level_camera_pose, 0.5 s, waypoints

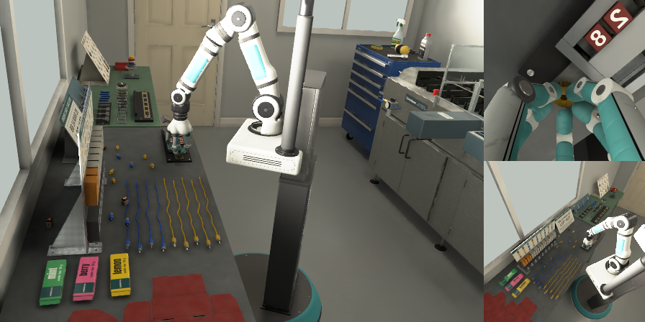R -204 835 1837, 0 100 0, 100 0 3, 18, tips 0 -17 147, 15 -5 146, 9 14 146, -10 14 146, -20 -9 149. Base. Camera 883, 4 42 90, 100 -8 0
R449709709500600500600500503018t500500500i500500500m500500500r500500500l500500500 B500500500

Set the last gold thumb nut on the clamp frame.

R447704710501600500599499513032t500492500i510497501m506508500r495507501l495500498
